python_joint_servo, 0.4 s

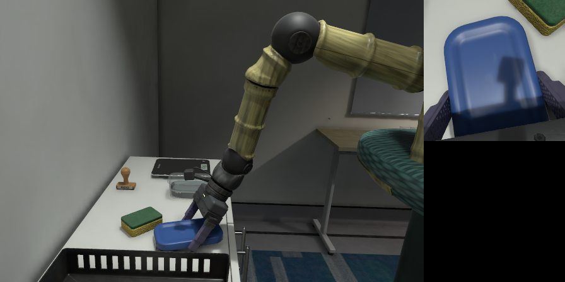R joints -90 70 -12 99 134 29 31, 96 586 16, -16 51 -85, 96 29 0, 97. Torso joints 792. Camera -590 546 479, 95 -1 -30, 0 -100 4
arm.servo_j([-1.577, 1.229, -0.210, 1.723, 2.331, 0.506, 0.549])
arm.gripper.move(0.097)
torso.move(0.792)

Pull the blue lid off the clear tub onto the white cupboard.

arm.servo_j([-1.574, 1.229, -0.208, 1.722, 2.328, 0.506, 0.551])
arm.gripper.move(0.087)
